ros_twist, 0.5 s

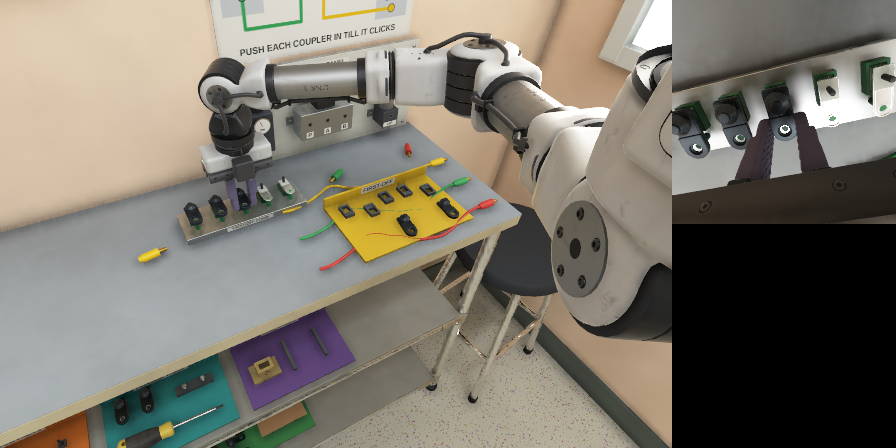R 744 223 46, 1 0 -100, 19 -98 0, 23. Base. Camera 134 255 561, 68 -24 -69, -30 -95 3

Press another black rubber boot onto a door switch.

twist: {linear: {x: 0.000, y: 0.000, z: 0.028}, angular: {x: 0.00, y: 0.00, z: 0.00}}
gripper: {position: 0.000}
cmd_vel: {linear: {x: 0.000, y: 0.000}, angular: {z: 0.000}}
